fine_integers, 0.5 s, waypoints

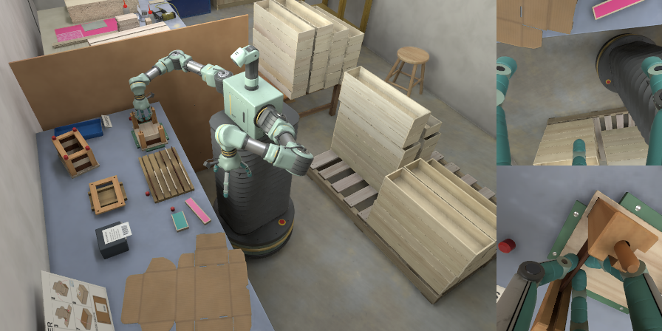R 414 -545 68, 3 -6 -100, 19 98 -6, 10, tips 0 -9 147, 13 8 146, -13 7 147. L 382 353 320, 0 0 -100, 24 -97 0, 142, tips 0 82 147, 71 -41 147, -71 -41 147. Base. Camera 911 1228 1444, -40 -57 -72, -82 58 0
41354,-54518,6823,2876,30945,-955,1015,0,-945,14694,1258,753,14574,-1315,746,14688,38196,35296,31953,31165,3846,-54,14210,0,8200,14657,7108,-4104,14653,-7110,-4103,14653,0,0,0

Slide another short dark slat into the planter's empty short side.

41326,-54569,4611,2888,30920,-948,0,0,-175,14353,661,154,14222,-597,55,14257,38167,35312,31961,31150,3844,-55,14210,0,8201,14657,7109,-4105,14653,-7110,-4103,14653,5,4,4
